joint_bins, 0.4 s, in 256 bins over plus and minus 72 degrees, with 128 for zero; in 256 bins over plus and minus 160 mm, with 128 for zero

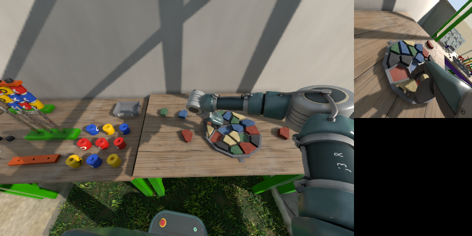R joints 95 24 -112 96 72 -101 146, 543 -108 48, -1 -1 -100, 27 -96 1, 31, tips 15 24 124, 24 69 125, 6 71 125, -10 43 56, -22 42 51. Torso joints 610. Base. Camera 132 10 550, 66 10 -74, 15 -99 0

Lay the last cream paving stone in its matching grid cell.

127 127 125 127 128 131 129 46 127 118 130 129 133 129 128 134 130 128 128 128 128 128 128 125 128 128 128
